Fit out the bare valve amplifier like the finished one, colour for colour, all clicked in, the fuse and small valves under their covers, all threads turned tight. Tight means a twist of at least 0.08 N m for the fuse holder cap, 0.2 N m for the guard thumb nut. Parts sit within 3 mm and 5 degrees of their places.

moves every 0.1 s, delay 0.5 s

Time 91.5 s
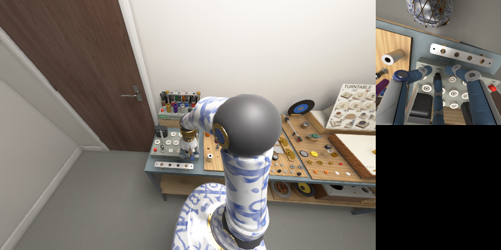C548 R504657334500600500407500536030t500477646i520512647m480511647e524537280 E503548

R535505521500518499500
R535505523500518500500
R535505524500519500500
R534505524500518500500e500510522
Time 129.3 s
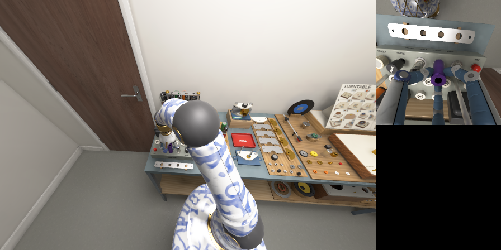C548 R473661347502600504411500546021t500482644i516510644m484509644e505548291 E503548

hold
Rt500521489i474484483m527485482
Rt500500499i499500500m501500500
Rt500499500i501500500m499500500
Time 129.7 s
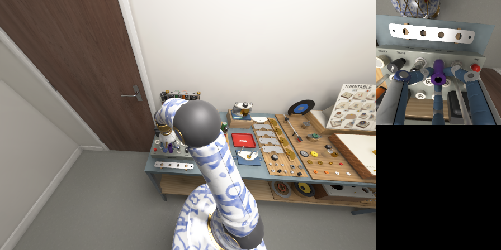C548 R473660346502600503411501546021t500481644i516510644m484509645e505547290 E503548

Rt500499500i501500500m499500500
Rt500499499i501500499m500500499
R500500500
Ri500500499
Rm502500499
hold
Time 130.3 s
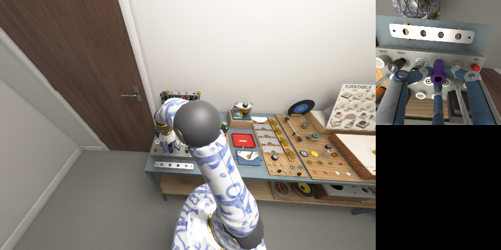C548 R473660346502600503411501546027t500479645i518512645m481510646e506547290 E503548

hold
R500489500m502499499
R501479499t500499500i501501500m501500499
R507476496m500500499
R514480491t500499501i502501501m498501500
R527491483499499500500t500498501i503501501m496502501
R539502476t500497502i503501502m496502502
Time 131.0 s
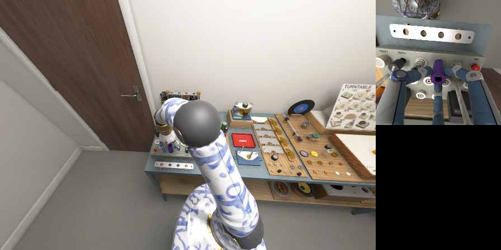C548 R473658346502600503411501546028t500478644i518512645m481511645e506547289 E503548

R546508474499498500500t500497502i503501501m496502502
R548509476499498500500t500497501
R549509482499498500500i502500500
R551509489498498500500t500499500
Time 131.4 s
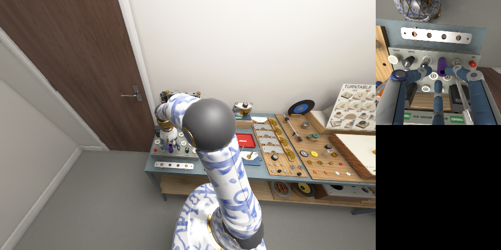C548 R477650344502600503411500546030t500477644i520513645m481511645e510543285 E503548

R553509497498498500500e513497499
R553509504499498500500
R551509508499498500500
R549509510
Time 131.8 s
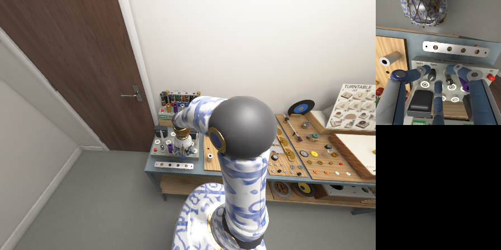C548 R496654334501600502410500543037t500473646i523514646m477513647e521537279 E503548

R536510508500499500500
R521511505500499499500
R510508502
R504504501
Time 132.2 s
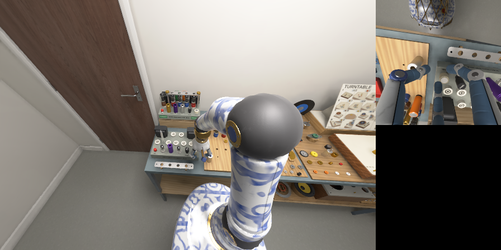C548 R518658334500600501409500541038t500473646i524513646m477513647e528535278 E503548

hold
hold
hold
R501507499
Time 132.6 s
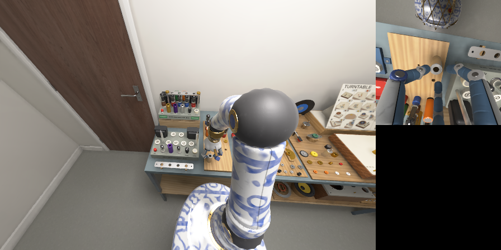C548 R531662337500600500408500539038t500473646i524513646m477513647e531537284 E503548

R502515499
R501517499
R500515500
R500509499
R500503500
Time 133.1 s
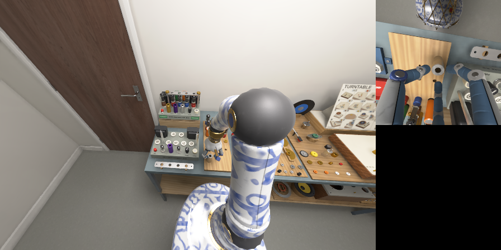C548 R532663337500600500408500539038t500473646i524513646m477513647e530538286 E503548

hold
hold
Rt500502500i498499500m503499500
Rt500504500i496498500m505498500
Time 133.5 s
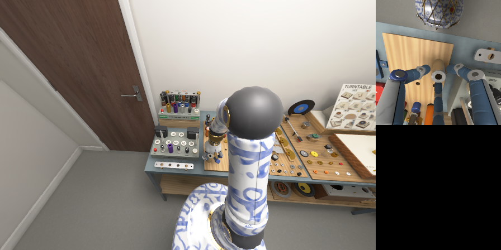C548 R533669337500600500408500539038t500473646i524513646m477513647e529540291 E503548

Rt500504500
Rt500504500i496498500m505497500
Rt500504500i496498500m504497500
Rt500504500i496498500m504497500
Rt500501500i499500500m501499499
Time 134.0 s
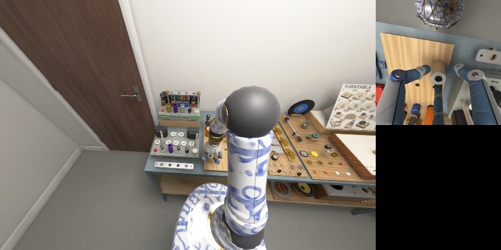C548 R533670337500600500408500539037t500474646i523513646m477513647e529540291 E503548

Rt500510495i486492493m515492492
Rt500521489i474485483m527484482
Rt500528483i466480473m535480472
Ri466481474m533480473
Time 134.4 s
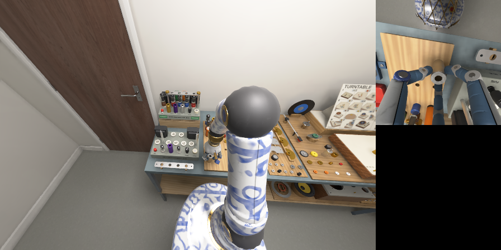C548 R532670337500600500408500539027t500478647i519511647m482510647e529540291 E503548

Ri467482475m532481474
Rt500526485
Rm531480475
hold
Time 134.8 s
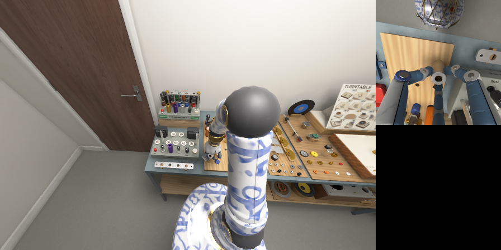C548 R532670337500600500408500539023t500480646i518510646m484510646e529540291 E503548

R500498500
R498487500
R494475501
R484467504500499500500
R473464507500498500500i466483475
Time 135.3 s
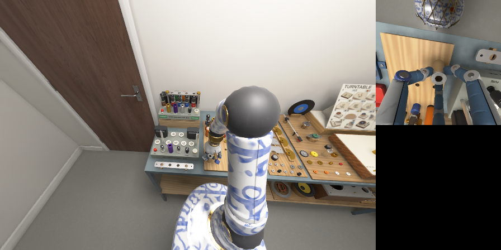C548 R532670337500600500408500539022t500481645i518509645m485510646e529540291 E503548

R467462507
R466462507500498500500
R465464508
R462468509499498501500
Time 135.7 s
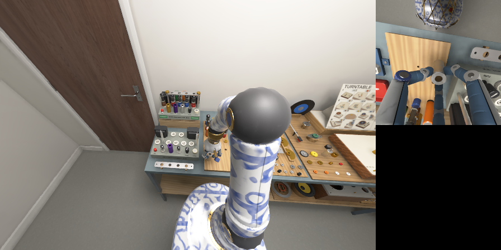C548 R531663337500600500408500539022t500481645i518509645m485510646e530538286 E503548

R457478510499497501500
R453488511500497500500
R451496511500498500500
R455502510500498501500e476509514
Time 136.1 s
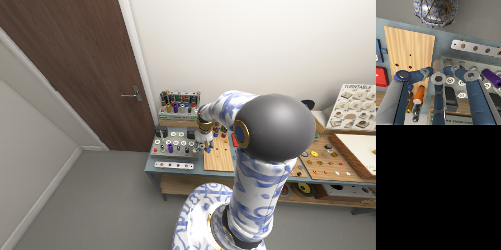C548 R515645340501600501407500537022t500481645i518510645m485510646e530535276 E503548

R467508508500498501500
R480510504
R491508502
R497503501
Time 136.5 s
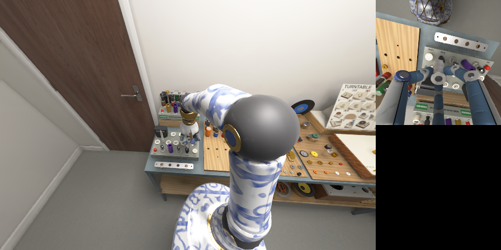C548 R496638344501600500406501533022t500481645i518510645m485510646e524536279 E503548

R499501500
hold
hold
hold
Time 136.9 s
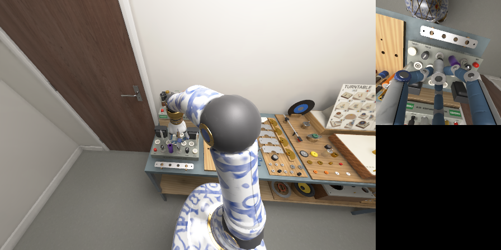C548 R486642346501600500405501532022t500481645i518510645m485510646e518539283 E503548

R500509500
R500519500
R500526500
R501526499
R501523500
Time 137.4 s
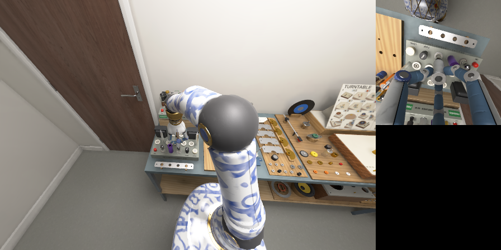C548 R485642346500600500405500531022t500481645i518510645m485510646e517540283 E503548

R500519500i466483474m531479474
R500511500
R500505499
hold
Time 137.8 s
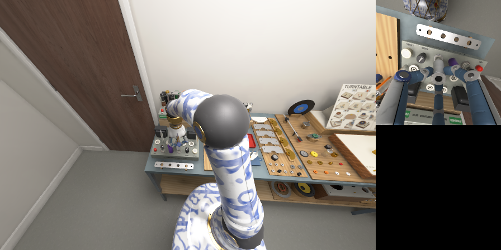C548 R485652346500600500405500531022t500481645i518510645m485510646e515542287 E503548

hold
hold
R500501500
R500502500
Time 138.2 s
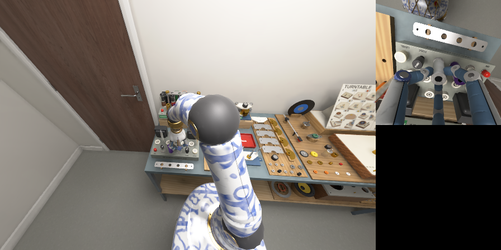C548 R486657346500600500405500532022t500481645i517510645m484509646e513543289 E503548

R501503500
R501503500
R500504500
R500504500
R500504500
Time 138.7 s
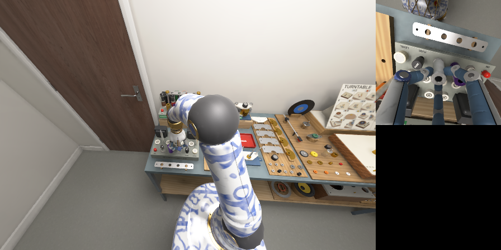C548 R485658346500600500405500532022t500481645i517510645m484509646e513544289 E503548

hold
R500504501i467483475m531480475
hold
hold
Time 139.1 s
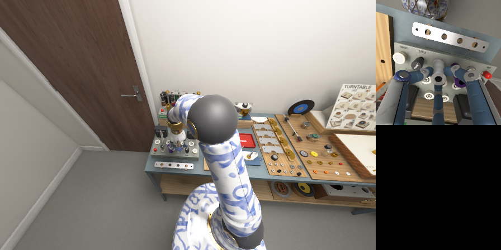C548 R485659346500600500405500532022t500481645i517510645m484509645e512544290 E503548

R500497500
R500493499
R500494500
R500496500
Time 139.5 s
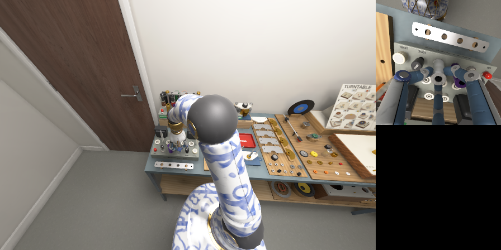C548 R485659346500600500405500531022t500481645i517510645m484509645e512544290 E503548

hold
hold
hold
R501499500
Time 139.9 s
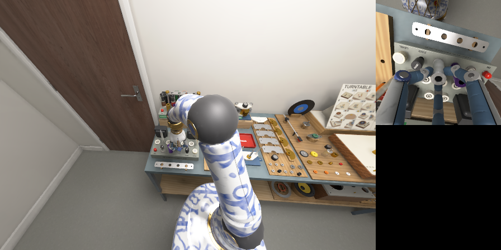C548 R485658346500600500405500532022t500481645i517510645m484509645e513544290 E503548

hold
R501501500
R500503500
R500504500
R500503500
R500502500
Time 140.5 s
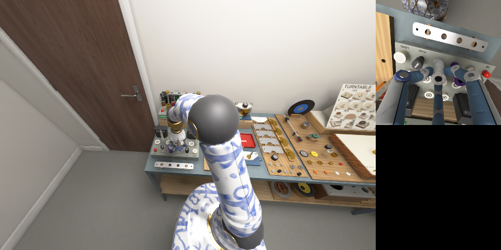C548 R485657346500600500405500532022t500481645i517510645m484509645e513544289 E503548

hold
hold
Rm532481475
R501501500t500530481i463480469m536479469
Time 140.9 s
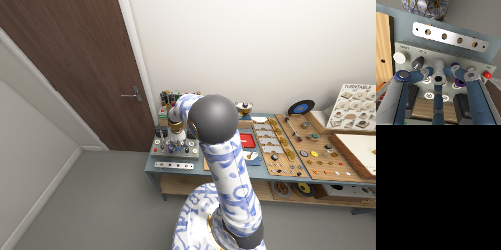C548 R486658346500600500405500531022t500481645i517510645m484509645e513544290 E503548

R501505500t500536474i457476458m542475458
R500509500t500537473i456476456m543475456
R500511500i456476455m543474455
R500514500
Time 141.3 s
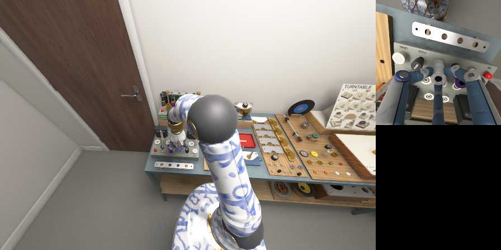C548 R486659346500600500405500532022t500481645i517510645m484509645e513544290 E503548

Ri457475456m543474454
R500512500
hold
hold
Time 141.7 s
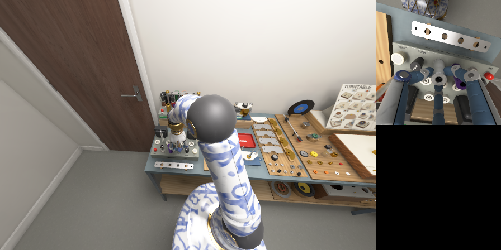C548 R485660346500600500405500531022t500482644i517510645m485510645e512545291 E503548

R500508500
R500504500
R500500500
R500498500
R500497500
hold
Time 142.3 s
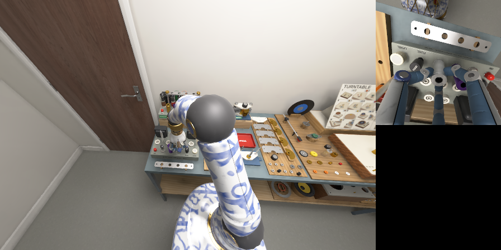C548 R485661347500600500405500532021t500482644i517510644m485510645e512545292 E503548

hold
Rt500520489i473485483m526484482
Rt500501500i499500500m501500500
Rt500499500i500501500m499500500
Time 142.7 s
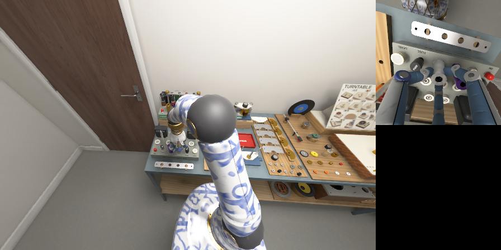C548 R486660346500600500405500532021t500482644i517510645m485510645e512545290 E503548

Rt500499500i501501500m499501500
Rt500499499m499500499
Ri500500499m500500499
hold
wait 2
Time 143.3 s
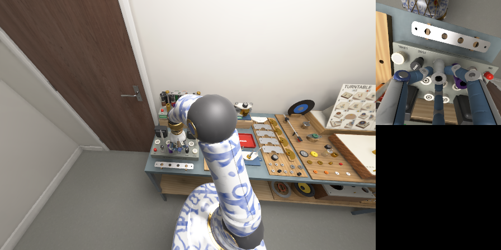C548 R486660346500600500405500532028t500478645i520511646m482511646e512544290 E503548

hold
R500489499
R500477499
R501467500
R502462501t500497500i502501500m496502500
R508457505500499500500t500494501i505503501m493503501
R517457511t500493502m493503501
R531468520500498500500i504503501m495502501
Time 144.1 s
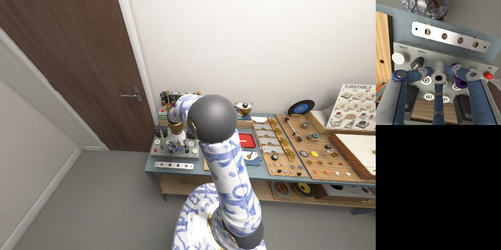C548 R486658346500600500405500532028t500478645i520511645m482511646e513544289 E503548

R542483527499497500500t500497501
R547492531499497499500m498501500e506504513
R547494531500497499500e504505515
R547496530501497500500i501500500
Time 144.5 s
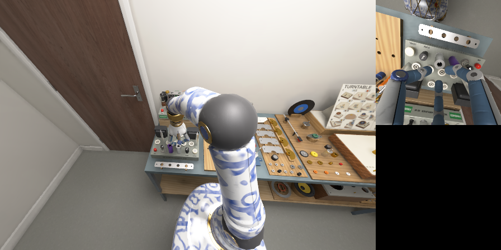C548 R487643347500600500405500531033t500476645i521512645m480513646e519539284 E503548

R548499530501497500500
R547504530500497499500
R546508530500497499500
R546513530
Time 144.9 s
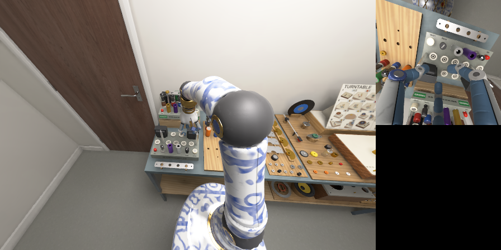C548 R505633359500600499404500527043t500470646i525515646m475515646e524539287 E503548

R546517529501498500500
R544520528501497500500
R542523528501497499500
R542525527501497499500
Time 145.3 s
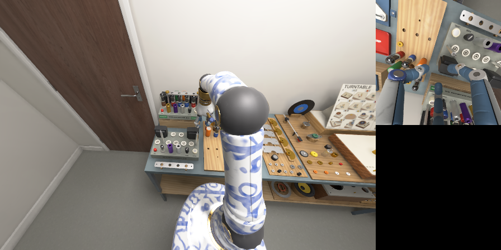C548 R522633371500600500403500523044t500470646i526515646m474515646e527542295 E503548

R542525527501497500500
R539526525501498500500
R532527521501498500500
R519525513e508521516
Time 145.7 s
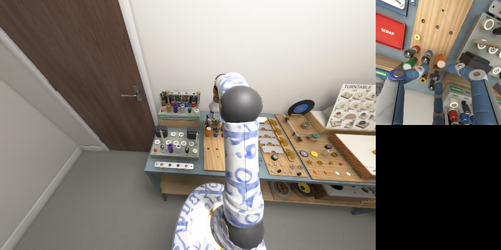C548 R541639384500600499402500519044t500470646i526515646m474515646e532550308 E503548

R509521506
R503513503501500499500
R501506501
hold
